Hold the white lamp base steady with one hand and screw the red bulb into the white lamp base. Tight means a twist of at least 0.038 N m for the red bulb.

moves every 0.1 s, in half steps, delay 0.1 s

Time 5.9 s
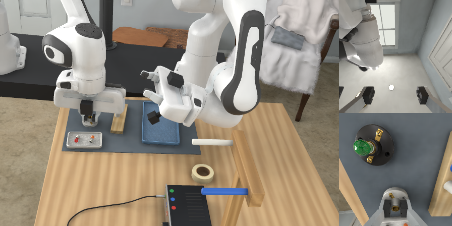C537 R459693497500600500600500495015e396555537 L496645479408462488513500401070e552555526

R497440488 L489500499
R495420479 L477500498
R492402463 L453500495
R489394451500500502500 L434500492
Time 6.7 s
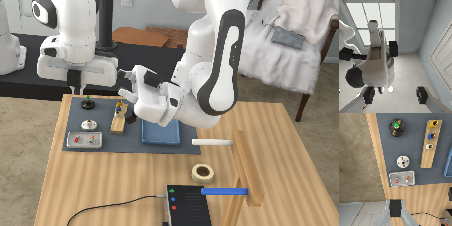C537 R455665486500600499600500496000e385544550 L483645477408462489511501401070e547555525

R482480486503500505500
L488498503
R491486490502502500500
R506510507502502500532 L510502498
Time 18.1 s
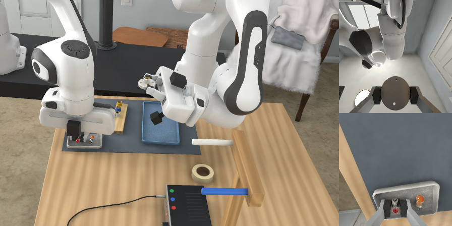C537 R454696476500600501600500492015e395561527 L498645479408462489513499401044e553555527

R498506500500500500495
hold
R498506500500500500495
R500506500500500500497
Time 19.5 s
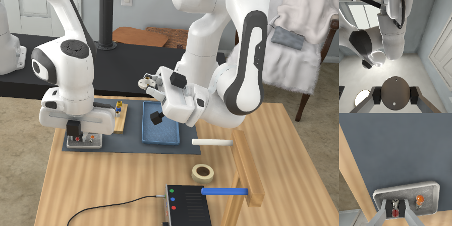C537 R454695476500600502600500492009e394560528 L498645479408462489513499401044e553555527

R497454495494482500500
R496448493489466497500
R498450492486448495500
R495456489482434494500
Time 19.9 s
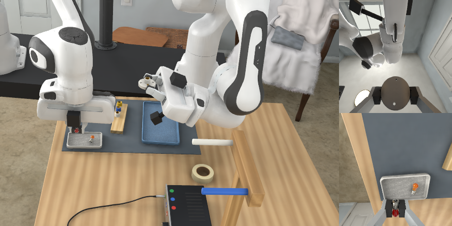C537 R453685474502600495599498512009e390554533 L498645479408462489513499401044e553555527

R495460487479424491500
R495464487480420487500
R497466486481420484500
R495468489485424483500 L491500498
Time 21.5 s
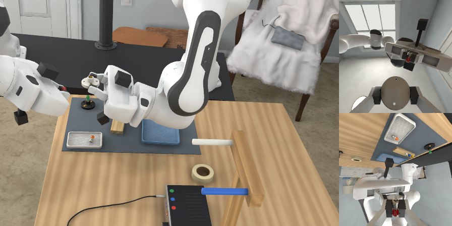C537 R448646465569541560435498576009e322606507 L458645474408462489512499401044e538558522

R495454497540462463500e554560461 L470500495
R498466500531470476500e554522470 L485500498
R503478503519482485500e539504482 L496500499
R503488505511490493500e520500491
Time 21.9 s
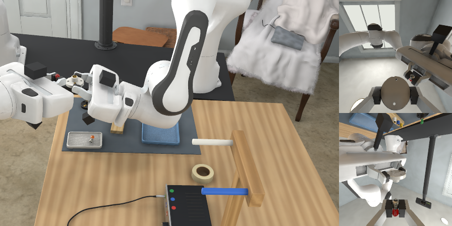C537 R447637464557508582418500557009e332613502 L452645473408462489513499401044e536559521

hold
L500500498
hold
hold
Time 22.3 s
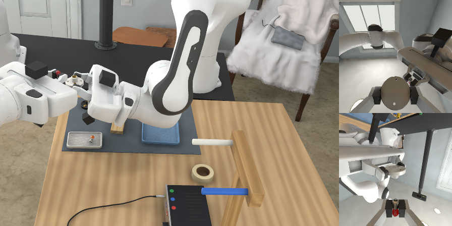C537 R447636464555504584416500555009e333613501 L452645473408462489513499401044e536559522

R500504498493504504500 L513500503
R497510497485510512500 L528500503
R494516493473518523500 L549500506
R491524490461526535500 L566500508
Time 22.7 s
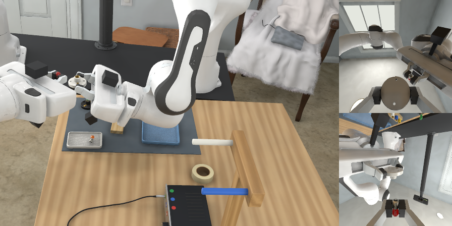C537 R447637464558515580419499559009e330606503 L456645473408462488513499401044e539558523

R488528487452532545500 L585498509
R486534485446536555500 L594500511
R486536485448538561500 L600500511
R486536487456542561500 L598498512
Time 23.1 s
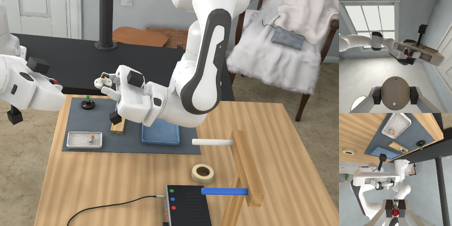C537 R444644460560561551437497578009e328580514 L475645476408463488513500401044e546555525

R492538494467550556500 L589500510
R498542500476558550500 L575500510
R507546511485568539500 L553500507
R513550517493576531500 L534500504
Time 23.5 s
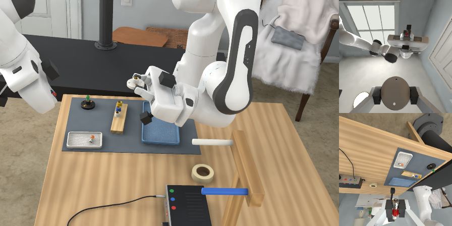C537 R443653460542590513475497597009e345557527 L494645478408463488513500401044e552554527

R515550519498578523500 L515500500
R517546518499578519500
R516542521503576518500
R516540521504574517500
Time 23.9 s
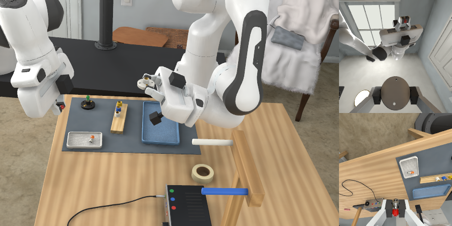C537 R446664464527596493535497594009e367550533 L497645478408462489513499401044e553555527

R518542522506576515500
R517544525510576514500
R517546525513576511500
R519548524515580511500
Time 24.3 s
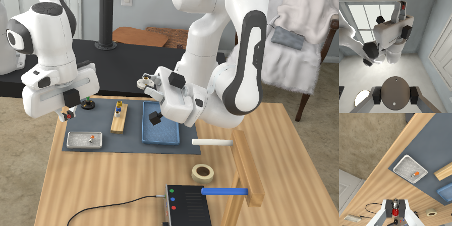C537 R450674469510599489582498558009e380551533 L497645478408462489513499401044e553555527

R519552526515578509500
R517556525514568507500e530528474
R511556518511552503500
R507552511507534502500
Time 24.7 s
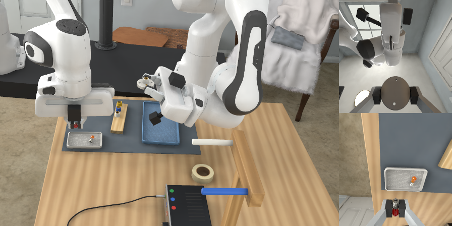C537 R453686474501600498600499504009e387557528 L497645478408462489513499401044e553555527

R506544509502518501500
R503534503
R500522500
R500512500500500498500
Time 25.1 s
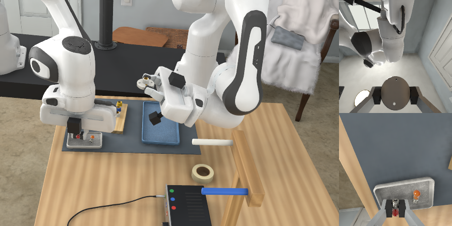C537 R454695475500600500600500491009e391562524 L497645478408462489513499401044e553555527

R500506500500500500505
hold
hold
hold
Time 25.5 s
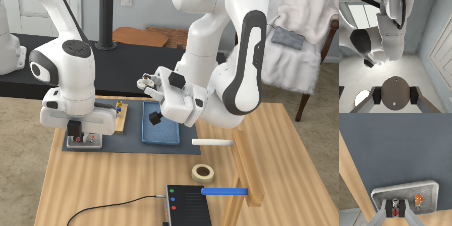C537 R455696475500600500600500491009e391562524 L497645478408462489513499401044e553555527

hold
hold
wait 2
R500500498
R500500494500500500495
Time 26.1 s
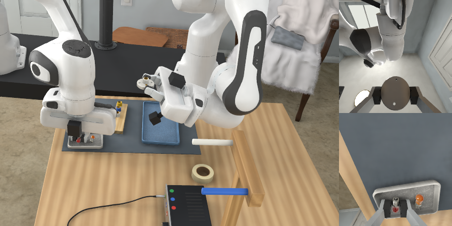C537 R455696475500600500600500491014e391562524 L497645478408462489513499401044e553555527

hold
R500500498500500500495
hold
R500500500500500500497
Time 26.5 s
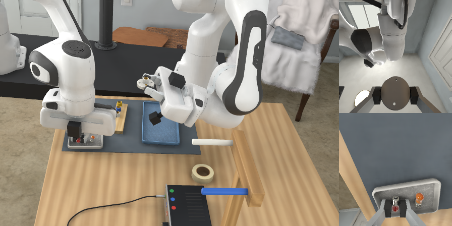C537 R454696474500600500600500491010e391562524 L497645478408462489513499401044e553555527

hold
R500500500500500500497
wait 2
R500490500
R500480500
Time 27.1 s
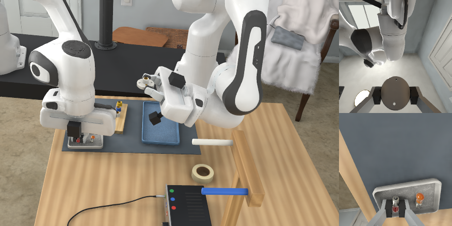C537 R454696474500600500600500491010e391562524 L497645478408462489513499401044e553555527

R498466499498492499500
R495456497496480499500
R492448492491464498500
R487450489487450497500
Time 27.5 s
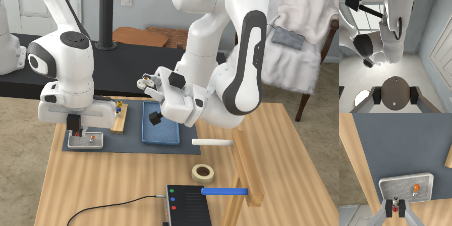C537 R454687474501600497600499503010e387556529 L497645478408462489513499401044e553555527

R482456486482434494500
R480460485479424491500
R480462485480420487500
R480464485481420484500
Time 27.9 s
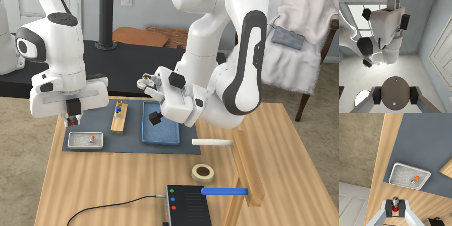C537 R450677471511598485584499554010e379551533 L497645478408462489513499401044e553555527

R480468487485424483500e427498488
R482468486489430482500e407510474
R482468486493430479500e383526464 L491500498
R482466488494428477500e361546459 L483500498
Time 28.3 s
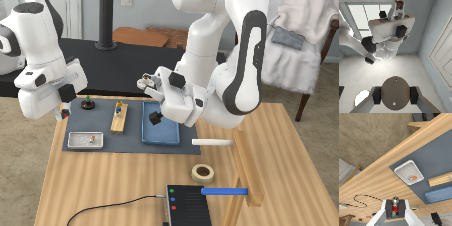C537 R445670468532594488539499592010e359552529 L497645478408462488513499401044e553555526

R484462486499428471500 L464500497
R488456485504428466500 L443500494
R492448484507432457500 L423500489
R498442484514438449500 L411500490
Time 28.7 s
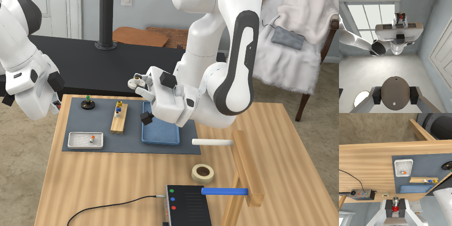C537 R442661466552585511482498598010e326573520 L487645477408462489512499401044e549555525

R505438486523444445500 L404500488
R509436487534448440500 L400500489e455506493
R512434489540450440500 L407500491
R510436489546452445500e544602445 L417502490
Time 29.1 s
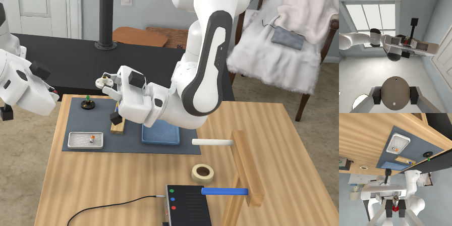C537 R443647463569552551442499581010e317605511 L465645474408462489512499401044e540557523

R513440495544456454500e567564448 L438502491
R514450498538462461500e571536455 L457500494
R511464501527472470500e560518468 L475500500
R509480504516482481500e541508481 L492500500
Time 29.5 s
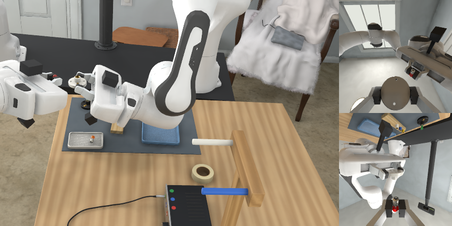C537 R446635462559512580419502559010e331613502 L453645473408462489512499401044e536559522

R507492504508492490500e520504491
R505496503
R500500500502498500500
hold
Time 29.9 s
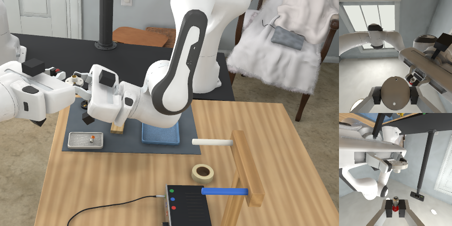C537 R447633462555504583416505555010e333614501 L452645473408462488513499401044e536559522

hold
R507502513502500501500
R517506525
R524508537503500503500
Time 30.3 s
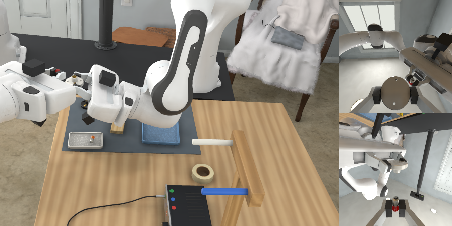C537 R448633464554503584416504554010e333614501 L452645473408462489513499401044e536559522

R526510543
R523510540502500501500
R517508527
R510508514500502502500
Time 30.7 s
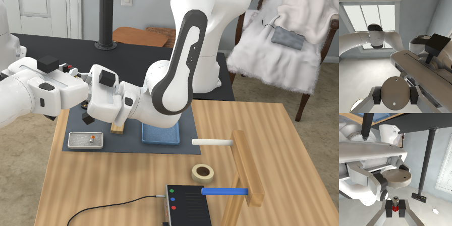C537 R453636473554503584416501554010e332613501 L452645473408462489513499401044e536559522

R506508509
R501510504
R500512500
R500510500
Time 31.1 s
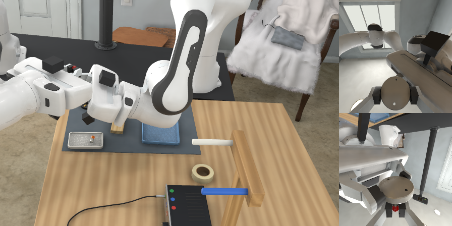C537 R454638474555503584416501555010e332614502 L452645473408462489513499401044e536559522

R502506500
hold
R500502500
hold
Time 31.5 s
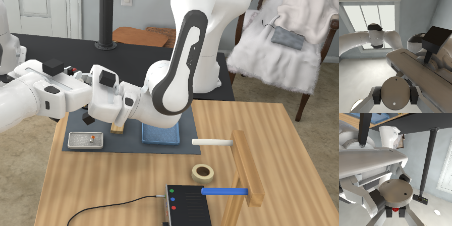C537 R454639474555503584416501555009e332614502 L452645473408462489513499401044e536559522

hold
R500502500500510500500
R502502500500524500500
R500500500500540500500
R502502500498552500500
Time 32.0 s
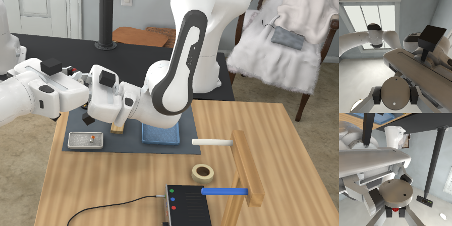C537 R455639474569503573427501569010e324613506 L452645473408462489512499401044e536559522

R500500500498556500500
R500502498500556500500
R498502499500544500500
R498502499500530502508
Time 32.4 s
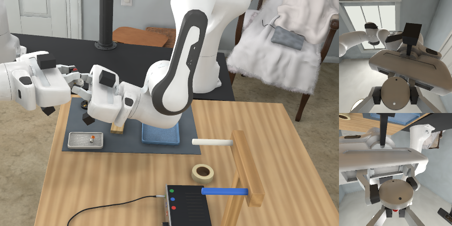C537 R455639474591503541459501591010e311613515 L452645473408462489512499401044e536559522

R500502498500516502500
hold
hold
hold
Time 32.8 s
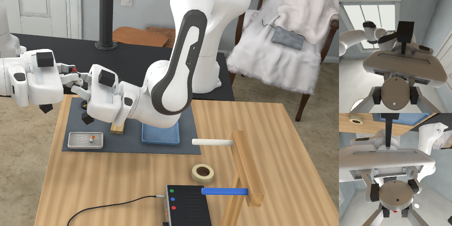C537 R455639473594503534466501594018e309614517 L452645473408462489512499401044e536559522

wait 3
R502498500
hold
R502500500
hold
hold
R498496500493484514500
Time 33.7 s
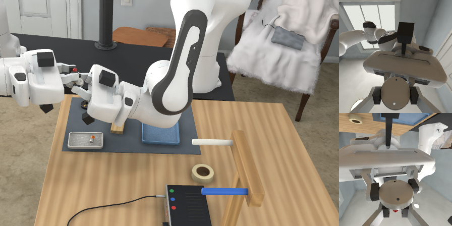C537 R455639473594504534466501594018e309614516 L452645473408462489513499401044e536559522

R496494501483462531500
R500494502469442547500 L502500500
R499496502455428557500
R498496500442420556500
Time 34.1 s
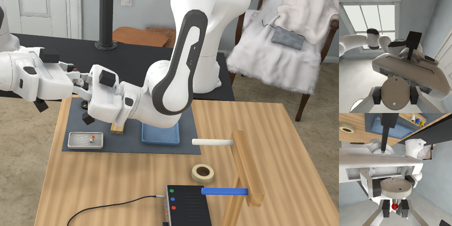C537 R454638473573534559437503577018e325590511 L452645473408462489512499401044e536559522

R496500501434420550500
R498502500428420539500
R500500500425420528500
R500500498421420514500 L500500500
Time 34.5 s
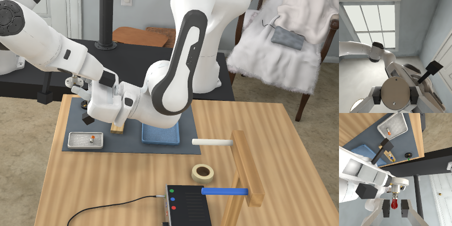C537 R454638474517582555403503525018e348573511 L452645473408462489512499401044e536559522

R497500497422418502500 L498500500
R498502499436410492500
R500502498453402487500e465494515
R500502498474396488500
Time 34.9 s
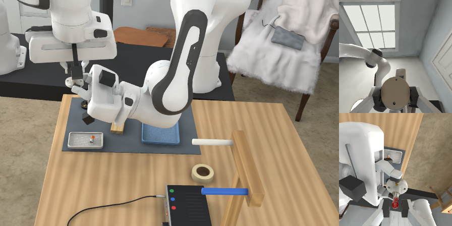C537 R454638473498600509410502457018e346565517 L452645473408462488513499401044e536559522

R500502500490392494500
R502502500498390499500
R500502500500394498494 L502500500
R500502500500416500500
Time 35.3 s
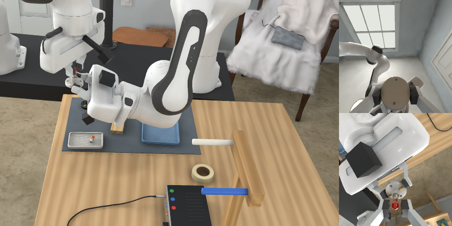C537 R454638473500600500474500404018e341573513 L452645473408462489513499401044e536559522

R500500500500440500500
R502500501500468500500
R500500500500492500496 L498500500
R500500500
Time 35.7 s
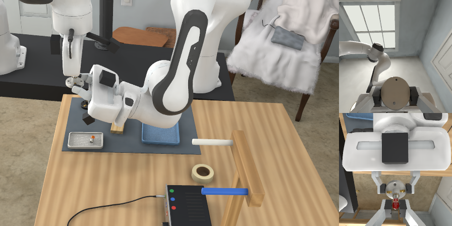C537 R453639473500600500513500401010e340575512 L452645473408462488513499401044e536559522

R500500500500502500497
hold
R500500500500500500497
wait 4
R500500500
hold
hold
R500500500500550500500e504488507
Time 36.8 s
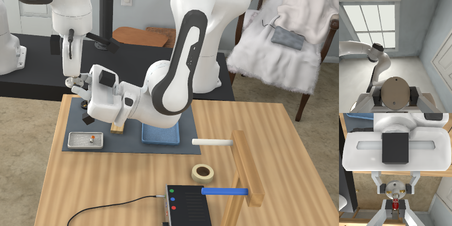C537 R453639473500600500512500401009e340575512 L452645473408462489513499401044e536559522

R500500500500600500500e508472516
R500500500500614502500e514462523
R500500500500614500500e517460525
R500500500500614500500e517462527
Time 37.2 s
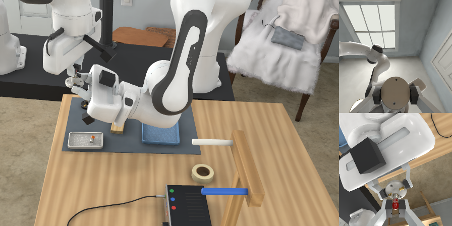C537 R453639473500600500443500418009e343568516 L452645473408462488513500401044e536559522

R498500500500614500500e520462530
R500500500500614500500e523460531
R498500500500612500500e525462533
R498500499500612502500
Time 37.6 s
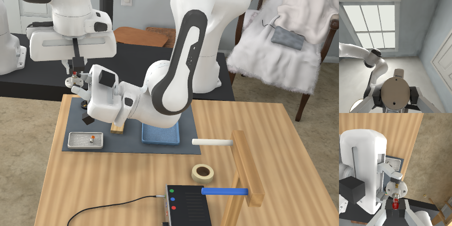C537 R454639473501600501400501494009e348559524 L452645473408462488513500401044e536559522

R498500499500612502500
R500500498499612502500
R498500500499612502500 L502500500
R498500500500612500500
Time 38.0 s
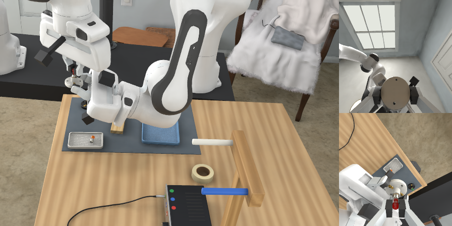C537 R454639473500600500433500574009e356550533 L452645473408462489513500401044e536559522

R498500500500612500500
R498502500500612502500e539476539
R500500500500612502500e539480538
R498500500500612502500e539484538
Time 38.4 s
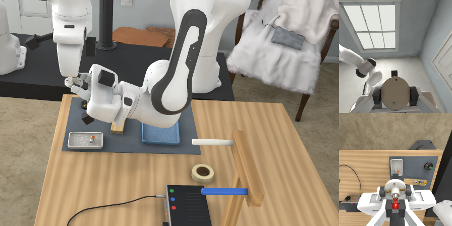C537 R454639473500600500515499599009e365545542 L452645473408462489512499401044e536559522

R499500502500614502500e534486535
R500500500500614500500e528490528
R500500500500612500500e522494521
R500500502500608502500
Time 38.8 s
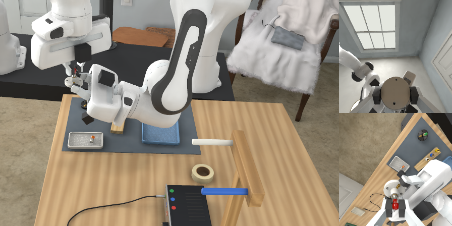C537 R453639473501600500587499549009e372543548 L452645473408462489512499401044e536559522

R499500502500606502500
R499500502500606502500
R500500502500608500500
R500502502500608500500
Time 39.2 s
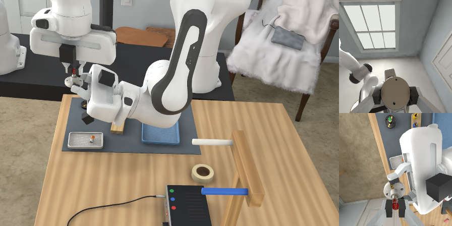C537 R453639473500600500594500466009e375542551 L452645473408462489512499401044e536559522

R500500502502604501507
R500500502502572501500
R500500502500528500500
hold
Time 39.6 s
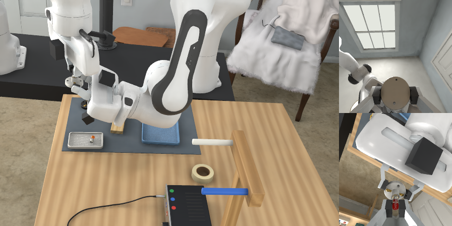C537 R453639473500600500553500415010e376542552 L452645473408462489512499401044e536559522

hold
hold
R500502500500452500500
R500502500500404500500
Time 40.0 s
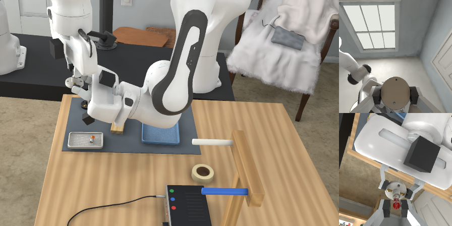C537 R453639473500600500558500419016e376542552 L452645473408462488513499401044e536559522

R498500500500392500500
R498500500500392500500
R500500500500392500500
R500500498500394500500
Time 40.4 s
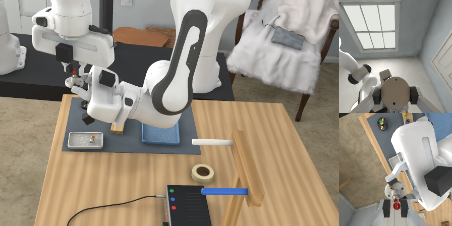C537 R453639473500600500600500490016e375542551 L452645473408462489513499401044e536559522

R500500500500394500500
R500500502500394500500
R500500500500392500500e487502489
R500500500500390500500e483504484
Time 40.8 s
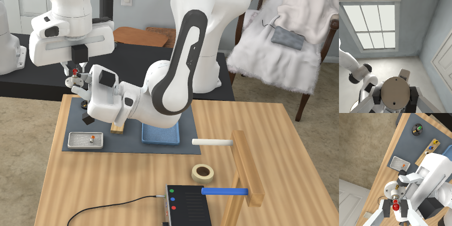C537 R453639473500600501573500568016e373542549 L452645473408462489513499401044e536559522

R500500498500390500500e481504484
R500500500500388500500e479506481
R500500500500388498500e473508476
R500502500500390498500
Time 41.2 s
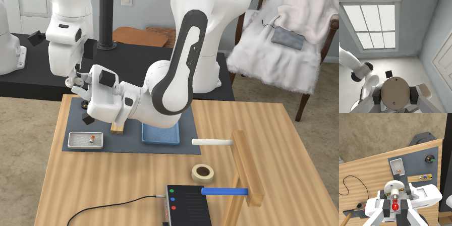C537 R453639473500600500493500600016e368544545 L452645473408462489513499401044e536559522

R500502500500390500500
R500500500500388500500
R500500500500388500500
R500500500500390500500
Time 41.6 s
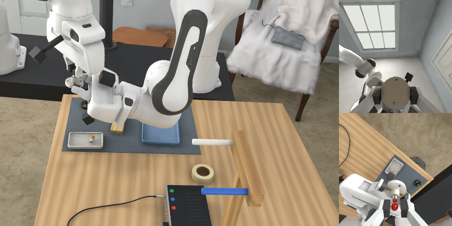C537 R453639473500600500418500558016e360548537 L452645473408462488513499401044e536559522

R500502500500390500500
R500502500500388500500
R500500500500388500500
R500500500500390500500
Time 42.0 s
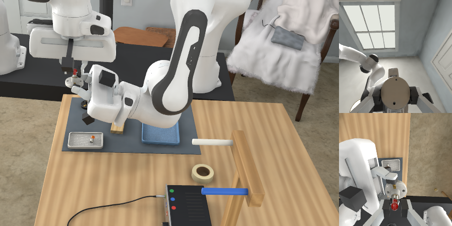C537 R453639473500600500404500473016e351555527 L452645473408462488513499401044e536559522

R500500500500390500500
R500502500500388502500
R500500500500388502500
R500500500502390500494
